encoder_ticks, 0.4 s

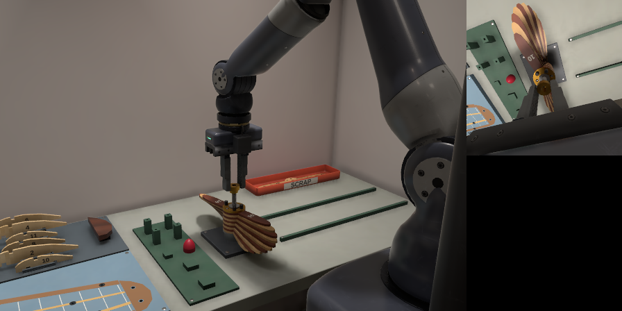R joints -13 35 92 0 52 -166, 484 103 136, 0 0 -100, -2 -100 0, 25. Torso joints 519. Base. Camera -277 539 476, 83 -47 -30, -50 -87 0
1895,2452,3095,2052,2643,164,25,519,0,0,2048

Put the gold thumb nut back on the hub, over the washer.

1893,2463,3100,2051,2627,160,19,519,0,0,2048
